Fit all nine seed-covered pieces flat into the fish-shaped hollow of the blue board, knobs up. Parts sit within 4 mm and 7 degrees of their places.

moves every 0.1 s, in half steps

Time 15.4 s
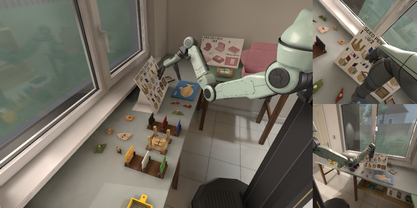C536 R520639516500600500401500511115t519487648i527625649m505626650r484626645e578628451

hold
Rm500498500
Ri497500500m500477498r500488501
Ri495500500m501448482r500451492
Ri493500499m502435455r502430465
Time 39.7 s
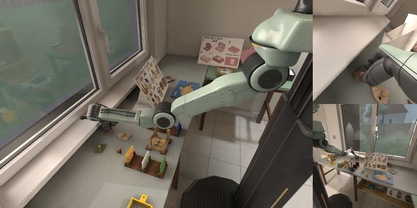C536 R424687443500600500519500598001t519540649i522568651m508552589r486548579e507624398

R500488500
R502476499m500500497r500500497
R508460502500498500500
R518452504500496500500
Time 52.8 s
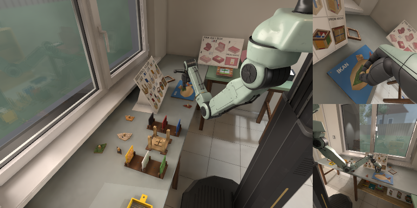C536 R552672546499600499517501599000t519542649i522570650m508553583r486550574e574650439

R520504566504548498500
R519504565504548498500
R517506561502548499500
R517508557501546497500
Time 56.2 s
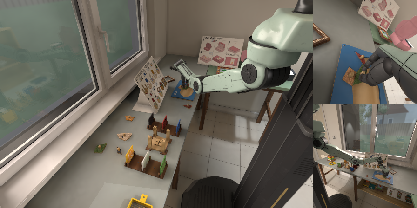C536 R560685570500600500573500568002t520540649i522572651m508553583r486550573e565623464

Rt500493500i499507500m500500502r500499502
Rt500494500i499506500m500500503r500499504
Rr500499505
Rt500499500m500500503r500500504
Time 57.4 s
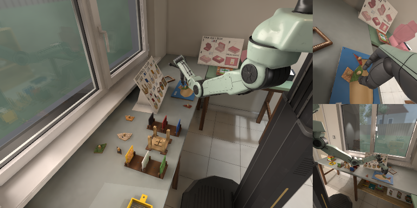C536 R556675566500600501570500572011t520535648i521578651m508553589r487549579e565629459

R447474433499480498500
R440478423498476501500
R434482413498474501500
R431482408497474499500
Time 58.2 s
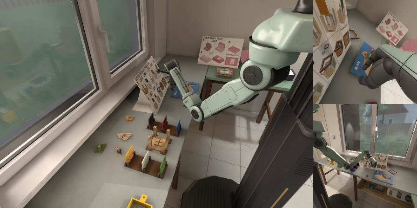C536 R528666528500600501540499592011t520535648i521578651m508553589r487549579e559649433

R424492398498476501500
R424492398496478500500
R422492399496478500500
R422494399497478499500
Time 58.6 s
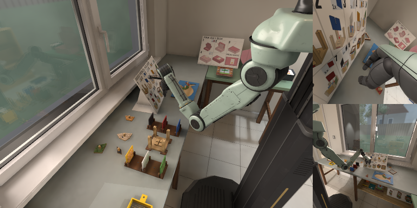C536 R511664505500600501524499597011t520535648i521578651m508553589r487549579e556654421

R420496400498480501500
R420498400498482501500
R418500399497482499500
R419500401497484499500
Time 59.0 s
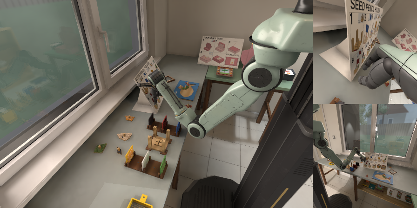C536 R494663484500600501510499600011t520535648i521578651m508553589r487549579e552656411

R417502402498484501500
R415504403498484501500
R416504405497486499500
R414506406498488501500
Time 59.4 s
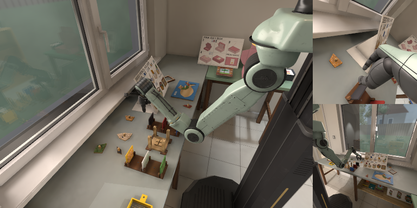C536 R476664462501600501499499600011t520535648i521578651m508553589r487549579e545655403

R412508407498488501500
R412510409498488501500
R411512412498490501500
R409516413498492501500
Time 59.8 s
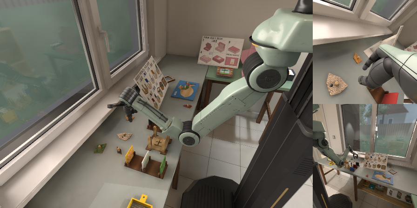C536 R456666442501600501490499600011t520535648i521578651m508553589r487549579e536651395

R408518416498492501500
R408520418499492503500
R410524424
R412526430499496503500
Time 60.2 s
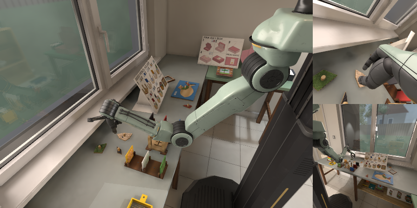C536 R436671424501600501486499599011t520535648i521578651m508553589r487549579e524644388

R418530438
R428532448
R442532461
R456534474
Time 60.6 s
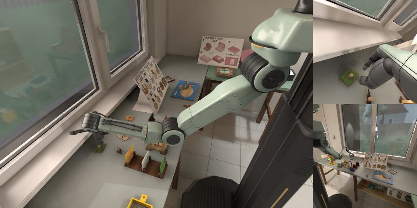C536 R420677412501600501485499599011t520535648i521578651m508553589r487549579e514634383

R473538485
R489540497
R496532502
R501522502
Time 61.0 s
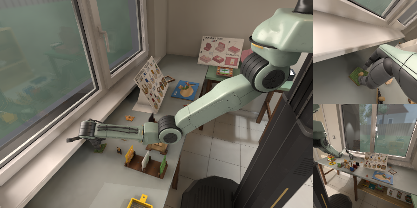C536 R416685410500600500485500599011t520535648i521578651m508553589r487549579e511631382

R501512502
hold
hold
Rt500499500i500498499
Rt500502501i501494500
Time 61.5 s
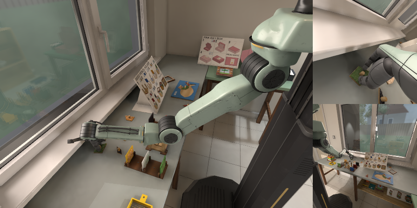C536 R416687410500600500485500599011t520535648i521578650m508553589r487549579e512631382

Rt500504501
Rt500504500i500495500
Rt500506500i500494500
Rt500506500i501494500
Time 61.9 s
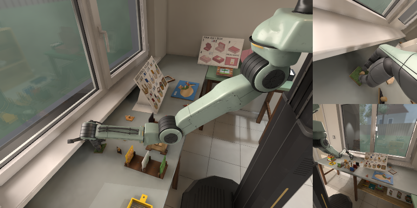C536 R416687410500600500485500599004t520539649i521571650m508553589r487549579e512631382

Ri501494500
Rt500502499i501497499
Rt500504498i500495498m500500498r500500498
R500494500m500500496r500500496
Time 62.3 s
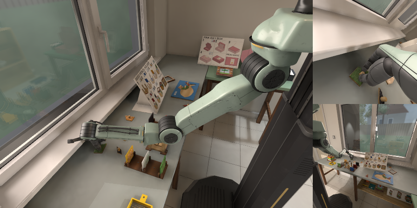C536 R416687410500600500485500599001t520540649i522569651m508553589r487549579e512631382

R500484500t500507498i500493498
R505468504i501494499m500500496r500500497
R512452514500498500500
R528446526499494498500t501506499m500500497r500501498
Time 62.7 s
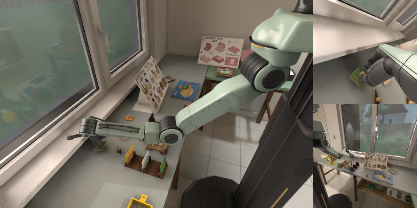C536 R418680411500600500484500599001t519541649i521569651m508553584r487549575e513633383

R542448539499492498500
R554454548500490500500
R564458559500488500500
R574462564499486498500
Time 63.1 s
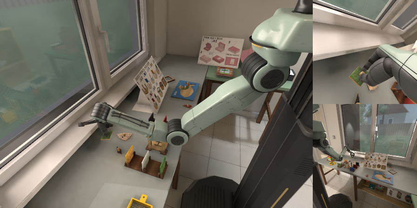C536 R429669422499600500476500597001t520541649i522569651m508553582r487550573e522641388

R581466570499486498500
R586470574501484497500
R588474577501484497500
R591478578499484498500
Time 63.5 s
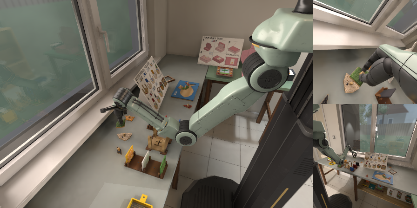C536 R447662438500600500465500594001t520541649i522569651m508553582r487550573e534650395

R592482577500484500500
R593486579502484499500
R593488579501482497500
R592492580499482498500
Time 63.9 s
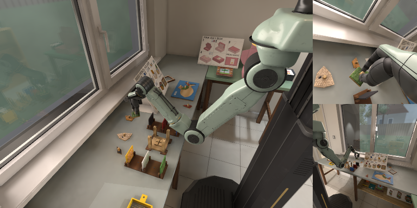C536 R468659455500600500452500588001t520541649i522569651m508553582r487550573e547656403

R592494580500484500500
R592496580500484500500
R592498580501484497500
R590498581501484497500
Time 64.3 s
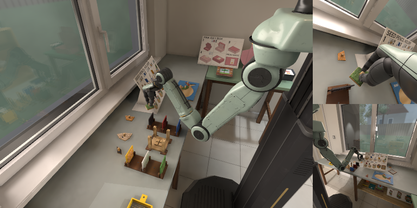C536 R489658473500600500441500581001t520541649i522569651m508553582r487550573e558659410

R589502579500482500500
R590504581500482500500
R589506584502484499500
R587508585502484499500
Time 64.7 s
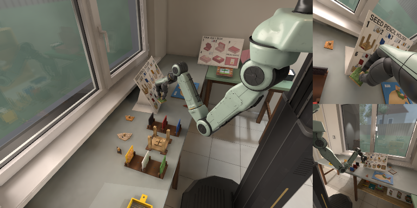C536 R509659491500600500431500572001t520541649i522569651m508553582r487550573e567659418

R586510583500482500500
R587510585500482500500
R585514585502484499500
R584516586502484499500
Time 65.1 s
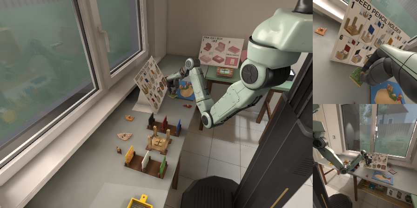C536 R528661510500600500421500562001t520541649i522569651m508553582r487550573e575655429

R582516587500482500500
R579518587500482500500
R577522586502484499500
R573524583502484499500
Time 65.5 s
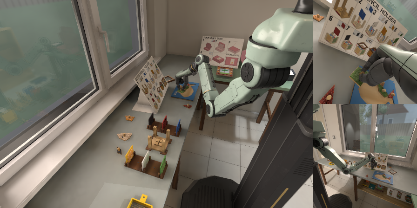C536 R546666529500600500414500550001t520541649i522569651m508553582r487550573e583648443

R566526580502484499500
R561528574502486499500
R553530567502488499500
R543532558502490499500
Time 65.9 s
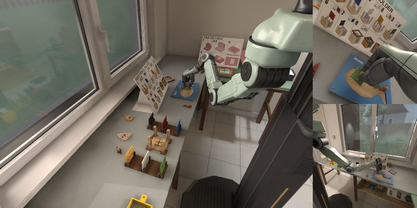C536 R559672546500600499408500540001t520541649i522569651m508553582r487550573e589637456

R531536540502492499500
R518536524
R507530512502498499500
R499522503
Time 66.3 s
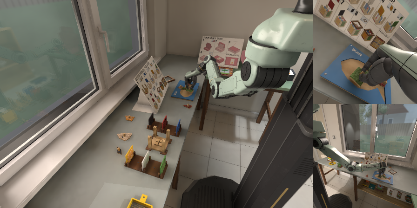C536 R565680552500600499407500536001t520541649i522569651m508553582r487550573e592631461

hold
hold
R500500500
hold
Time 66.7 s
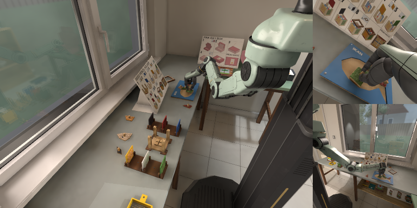C536 R564681552500600500407501536001t520541649i522569651m508553582r487550573e592632461

hold
R498506501501496502500
R496512502501494502500
R498512501500496500500
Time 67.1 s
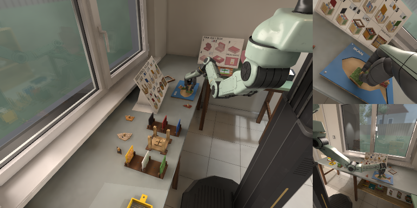C536 R564683553500600500406500534001t520541649i522569651m508553582r487550573e592631461

R498508501
R500508500
R502506499
R504506498
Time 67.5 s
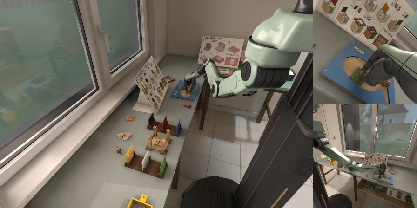C536 R564685553500600500406500533001t520541649i522569651m508553582r487550573e592631462

R503506501
hold
hold
hold
R504502498
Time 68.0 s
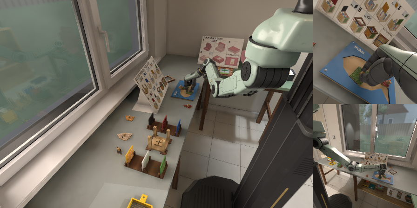C536 R564685553500600500406500533001t520541649i522569651m508553582r487550573e592631462

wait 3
R502500499
hold
hold
Rt501504499i500495498
Rt500501500i500498500
R500502500t500499500i500501500
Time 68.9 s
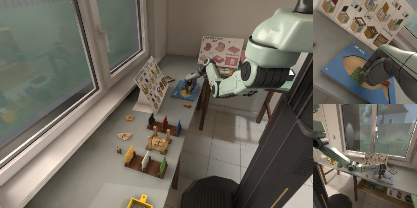C536 R565685552500600500406500533001t520541649i521570652m508553582r487550573e592631461

hold
Rt500499500
Rt500499500i500501500
Rt500497500i500503500
Rt500494500i499509499m500500502r500500502
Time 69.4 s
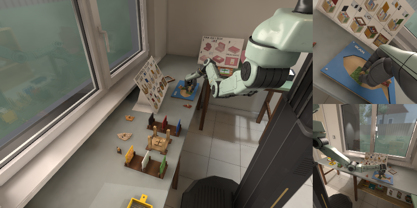C536 R565685552500600500406500533005t519538649i521572651m508553582r487550573e592631461

Rt500493499i499511498m500500503r500499504
Rt500496499i499510498r500499505
Rt500499500i499502500m500500503
Rt500501500i500498501m500500503r500500502
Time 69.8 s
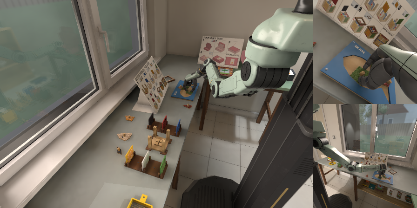C536 R565685552500600500406500533014t519533649i520581650m508552586r487548578e592631461

Ri500496501r500500501
Rm500500503r500500501
R500498500
R500488500
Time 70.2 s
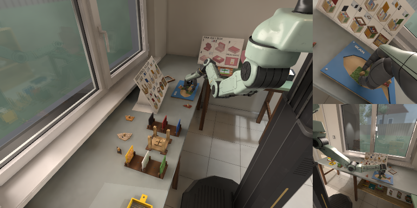C536 R565685552500600500406500533012t519534648i521578650m508552589r487549579e592631461

R499478498
R493464492500502500500
R485454485500506500500
R473456471500512500500
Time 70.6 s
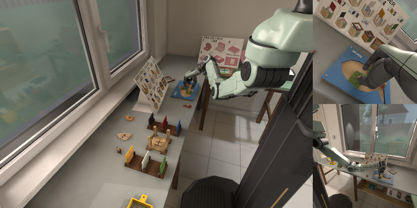C536 R563676550500600501407500536012t519534648i521578650m508552589r487549579e592633460

R460466456498518501500
R450472445498522501500
R445476437499524498500
R439478431499526498500
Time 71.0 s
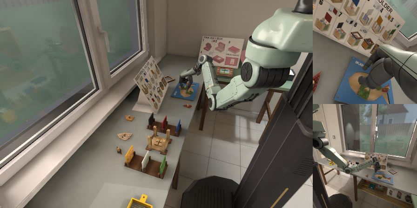C536 R552670538501600501414500552012t519534648i521578650m508552589r487549580e586644448

R434478425498528501500
R430480418498528501500
R429484416498528501500
R429484416498528501500
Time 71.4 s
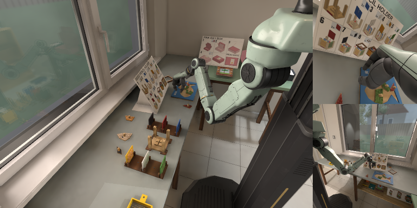C536 R536666520500600501428499570012t519534648i521578650m508552589r487549580e579654433

R429486416498530501500
R428488418497530499500
R426488419499530498500
R425490420500530500500
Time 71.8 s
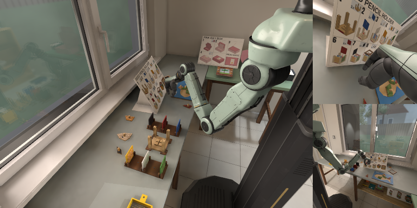C536 R520663502500600501447499585012t519534648i521578650m508552589r487549580e572659420

R423492421498530501500
R422494424498530501500
R421496427500532500500
R419498430499534498500
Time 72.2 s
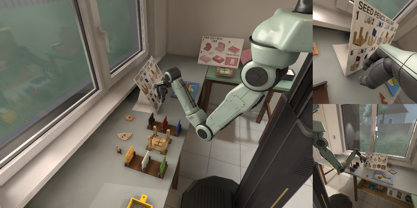C536 R503662485500600501469499595012t519534648i521578650m508552589r487549580e564660411

R417500436497534499500
R416504441498536501500
R415508449500536500500
R412512457500538500500
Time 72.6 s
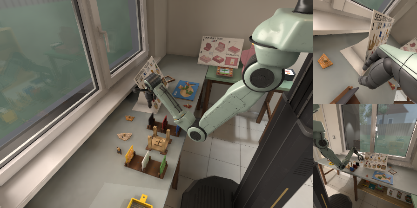C536 R484663473500600500497500600012t519534648i521578650m508552589r487549580e551657407

R413516466500538500500
R415520478500538500500
R422524490498536501500
R429528500498534501500
